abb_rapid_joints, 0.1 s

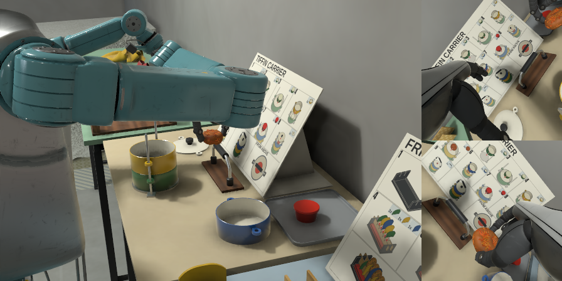R joints 85 16 -86 100 40 -94 91, 529 -29 168, 0 0 -100, 98 -18 0, 29, tips 16 18 124, 15 77 125, 6 45 63. L joints 69 40 -49 87 69 -72 -6, 600 204 203, 0 0 -100, -76 65 0, 96, tips 15 26 115, 22 -119 116, 4 -120 117. Torso joints 278. Base. Camera -181 -893 614, 58 72 -38, 77 -64 -4
T_ROB_R: MoveAbsJ [85.0,16.3,-86.2,100.5,40.0,-94.2,91.5], vmax, fine, tool0;
T_ROB_R: g_MoveTo 28.5;
T_ROB_R: Set_thumb [15.6,17.6,124.4];
T_ROB_R: Set_index [14.9,77.1,125.1];
T_ROB_R: Set_middle [6.1,45.1,63.0];
T_ROB_L: MoveAbsJ [68.9,39.5,-48.6,86.9,68.7,-71.9,-5.8], vmax, fine, tool0;
T_ROB_L: g_MoveTo 96.0;
T_ROB_L: Set_thumb [14.7,25.7,115.0];
T_ROB_L: Set_index [21.6,-119.3,115.8];
T_ROB_L: Set_middle [3.9,-119.8,116.8];
Set_torso [278.1];
Set_base [0.0,0.0,0.0];

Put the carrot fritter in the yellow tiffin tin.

T_ROB_R: MoveAbsJ [86.0,8.0,-86.2,98.1,41.1,-97.9,94.7], vmax, fine, tool0;
T_ROB_R: g_MoveTo 13.7;
T_ROB_R: Set_thumb [15.6,19.6,124.4];
T_ROB_R: Set_index [14.9,75.0,125.1];
T_ROB_R: Set_middle [6.1,44.1,67.0];
T_ROB_L: MoveAbsJ [68.8,39.5,-48.5,86.9,68.8,-71.8,-5.8], vmax, fine, tool0;
T_ROB_L: Set_thumb [14.6,25.9,114.9];
T_ROB_L: Set_index [21.5,-118.7,115.8];
T_ROB_L: Set_middle [4.0,-120.0,116.8];
